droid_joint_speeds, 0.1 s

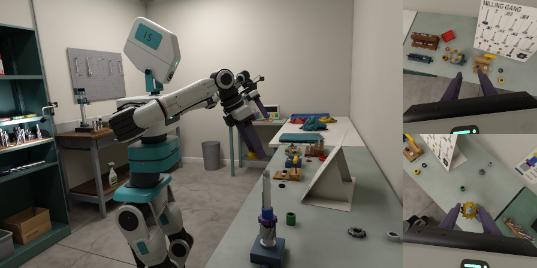R joints 100 64 -78 97 -86 85 8, 538 -320 1096, 37 18 -91, 44 -90 0, 57. L joints 91 60 -64 95 -106 95 38, 570 380 1121, 47 7 -88, 14 -99 0, 48. Torso joints 376. Base. Camera 570 -1163 1325, -24 95 -19, 97 23 -7

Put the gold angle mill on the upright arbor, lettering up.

[-0.07, 0.35, 0.11, -0.33, 0.20, 0.13, -0.98, 0.63, 0.00, 0.00, 0.00, 0.00, 0.00, 0.00, 0.00, 0.63, 0.000, 0.000, 0.000, 0.00]
